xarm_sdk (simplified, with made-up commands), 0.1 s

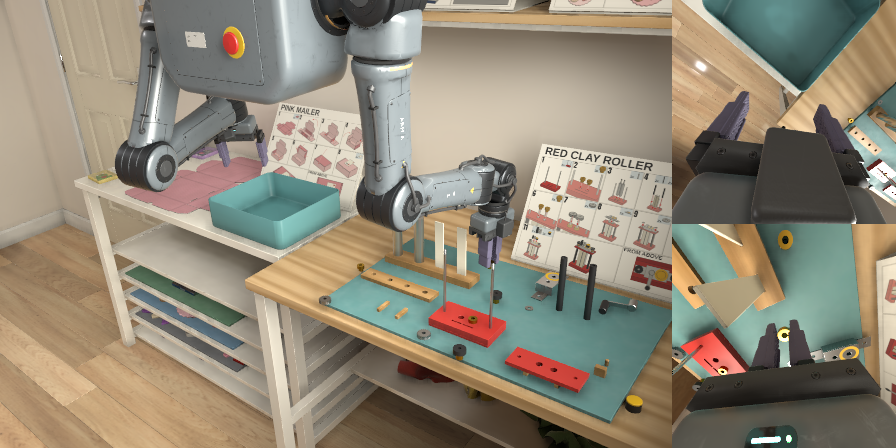R 422 -234 83, 2 5 -100, 98 -22 1, 18. L 255 382 267, 23 12 -97, 49 -87 2, 94. Base. Camera -712 -811 783, 66 61 -43, 65 -76 -7
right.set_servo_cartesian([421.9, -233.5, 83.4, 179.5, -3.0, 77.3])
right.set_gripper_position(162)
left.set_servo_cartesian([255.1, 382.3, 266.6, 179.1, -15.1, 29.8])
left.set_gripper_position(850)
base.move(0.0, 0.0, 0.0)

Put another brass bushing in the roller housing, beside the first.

right.set_servo_cartesian([371.8, -241.0, 101.4, 180.2, -3.1, 75.3])
right.set_gripper_position(0)
left.set_servo_cartesian([255.3, 382.2, 266.7, 179.1, -15.2, 29.8])
base.move(0.0, 0.1, 0.0)
